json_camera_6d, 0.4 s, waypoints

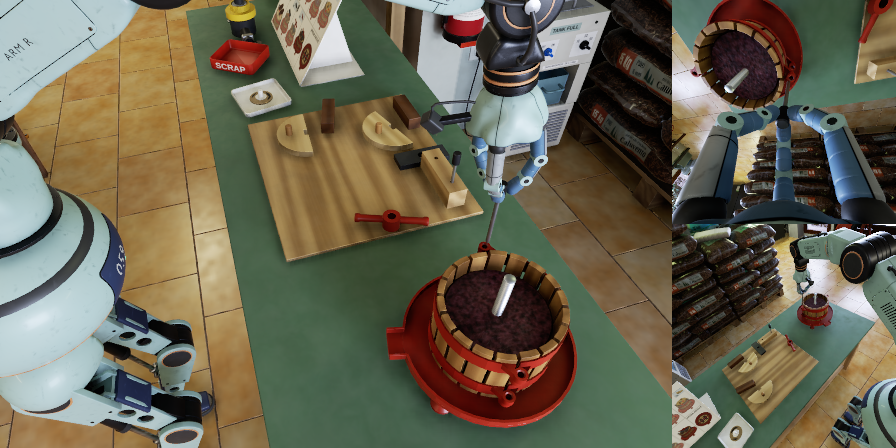R 222 -51 657, 16 73 67, 47 -65 59, 11, tips 0 -14 146, 11 6 147, -11 6 146. Base. Camera 1491, -3 -67 -74
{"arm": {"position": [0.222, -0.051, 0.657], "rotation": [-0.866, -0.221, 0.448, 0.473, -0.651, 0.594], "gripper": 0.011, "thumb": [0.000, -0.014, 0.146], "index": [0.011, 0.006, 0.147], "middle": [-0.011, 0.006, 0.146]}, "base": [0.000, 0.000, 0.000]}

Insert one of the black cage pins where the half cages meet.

{"arm": {"position": [0.223, -0.045, 0.665], "rotation": [-0.869, -0.235, 0.435, 0.475, -0.643, 0.601], "gripper": 0.000, "thumb": [0.000, -0.005, 0.142], "index": [0.000, -0.002, 0.140], "middle": [0.000, 0.000, 0.140]}, "base": [0.000, 0.000, 0.000]}
